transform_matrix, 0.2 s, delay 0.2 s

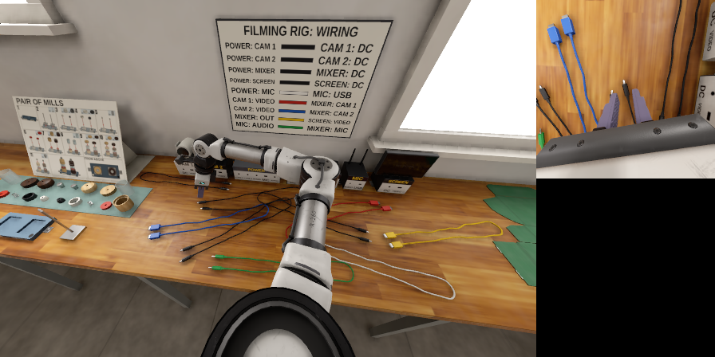R 691 333 919, -9 31 -95, 96 27 0, 24. Base. Camera 251 10 1458, 71 8 -70, 12 -99 0
matrix: -0.259 0.962 -0.089 0.691 0.909 0.274 0.313 0.333 0.326 0.000 -0.945 0.919; gripper: 0.024
base: 0.000 0.000 0.000

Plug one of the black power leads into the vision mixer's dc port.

matrix: -0.282 0.954 -0.099 0.689 0.899 0.299 0.319 0.337 0.334 0.001 -0.943 0.873
